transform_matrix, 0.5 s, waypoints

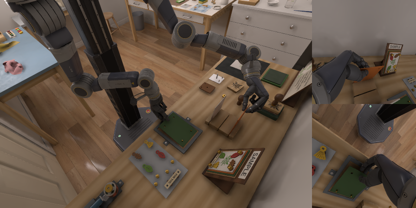R 407 -29 836, 79 4 -61, -62 7 -79, 12, tips 15 32 124, 24 61 125, 6 58 124, -10 41 65, -21 39 58. L 679 179 935, -1 -80 -60, -100 -2 4, 0, tips 15 -39 124, 25 -50 125, 6 -51 124, -10 -42 57, -22 -41 51. Base. Camera 723 -316 1484, -50 39 -77, 71 70 -11
right matrix: -0.011 -0.616 0.788 0.407 -0.997 0.067 0.038 -0.029 -0.077 -0.785 -0.615 0.836; gripper: 0.012; thumb: 0.015 0.032 0.124; index: 0.024 0.061 0.125; middle: 0.006 0.058 0.124; ring: -0.010 0.041 0.065; little: -0.021 0.039 0.058
left matrix: 0.044 -0.999 -0.011 0.679 -0.601 -0.017 -0.799 0.179 0.798 0.042 -0.602 0.935; gripper: 0.000; thumb: 0.015 -0.039 0.124; index: 0.025 -0.050 0.125; middle: 0.006 -0.051 0.124; ring: -0.010 -0.042 0.057; little: -0.022 -0.041 0.051
base: 0.000 0.000 0.000

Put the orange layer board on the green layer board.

right matrix: -0.011 -0.617 0.787 0.387 -0.997 0.064 0.037 -0.029 -0.073 -0.784 -0.616 0.836; gripper: 0.015; thumb: 0.015 0.033 0.124; middle: 0.007 0.066 0.126; ring: -0.010 0.040 0.065; little: -0.021 0.039 0.059
left matrix: 0.045 -0.999 -0.010 0.679 -0.603 -0.019 -0.798 0.179 0.797 0.042 -0.603 0.935; thumb: 0.018 -0.062 0.113; index: 0.020 -0.038 0.119; middle: 0.005 -0.042 0.119; ring: -0.010 -0.043 0.056; little: -0.021 -0.041 0.052
